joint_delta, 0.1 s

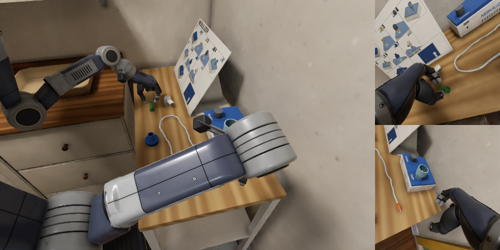R joints 5 34 3 76 22 -83 -39, 588 -183 153, -1 0 -100, 82 57 -1, 55, tips 15 12 124, 24 82 125, 6 82 126, -10 40 66, -22 39 60. L joints 13 0 12 99 17 -66 -28, 443 311 55, 0 -1 -100, -100 0 0, 21, tips 15 -29 124, 24 -65 125, 6 -66 124, -10 -40 65, -21 -39 59. Torso joints 692. Base. Camera 369 -379 549, 24 68 -69, 94 -34 -2

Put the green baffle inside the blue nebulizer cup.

Rt500500500i500501500m500500500r500500500l501500499 L499494499489500520496502t499503501i500499501m500499500r500500500l500500501 B500500500
